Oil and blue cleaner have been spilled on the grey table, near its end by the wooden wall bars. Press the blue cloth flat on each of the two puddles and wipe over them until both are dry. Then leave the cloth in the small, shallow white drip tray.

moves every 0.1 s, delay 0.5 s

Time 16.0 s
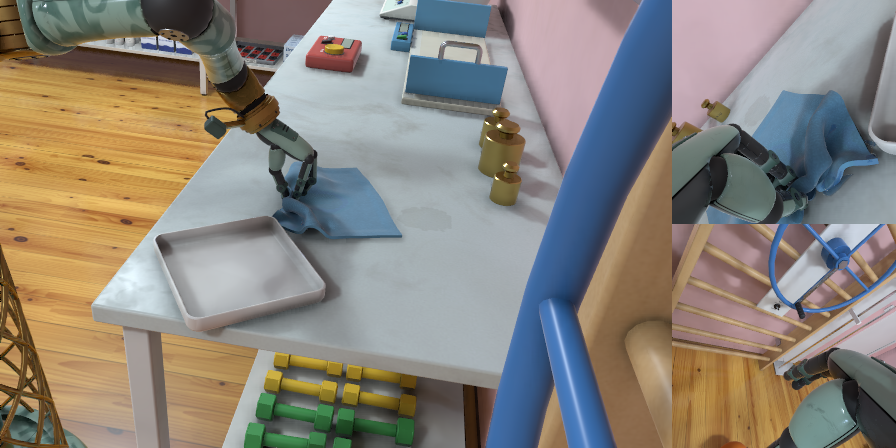C532 R412556351500600500558500419081t513490603i518589604m503590605e345509351 L497614453503600500401503510000t514469604i518456606m503457606e465540417

hold
hold
hold
hold
hold
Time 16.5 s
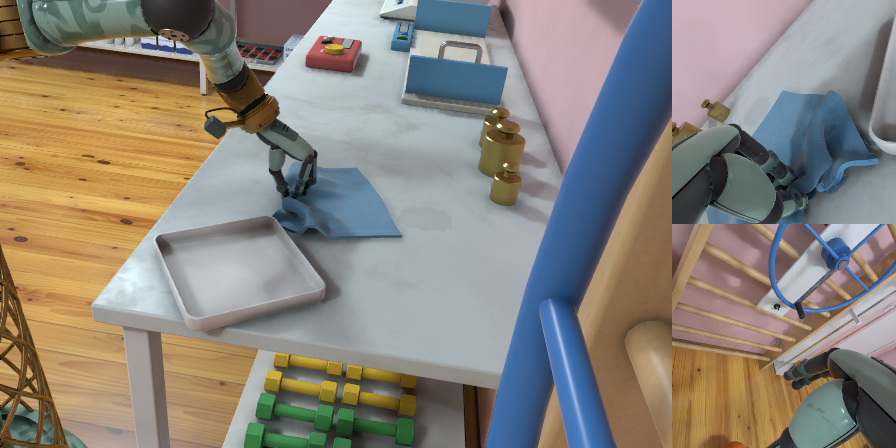C532 R412556351500600500558500419081t513490603i518589604m503590605e345509351 L497614453503600500401503510000t514469604i518456606m503457606e465540417

hold
hold
hold
hold
hold
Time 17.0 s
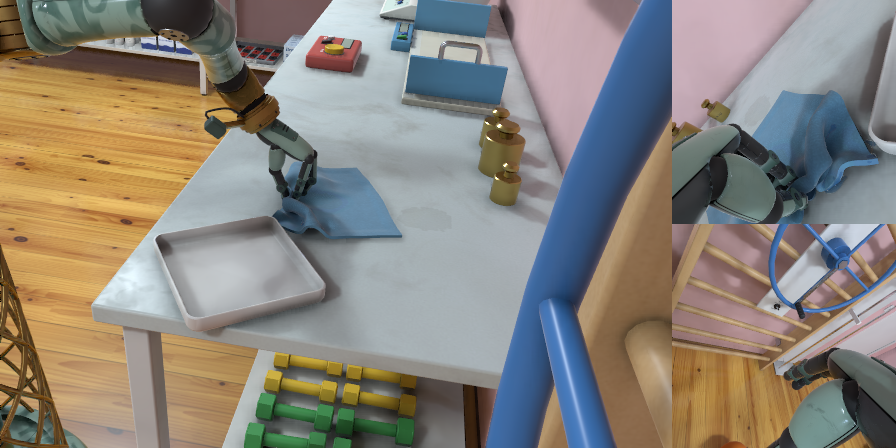C532 R412556351500600500558500419081t513490603i518589604m503590605e345509351 L497614453503600500401503510000t514469604i518456606m503457606e465540417

hold
hold
hold
hold
hold
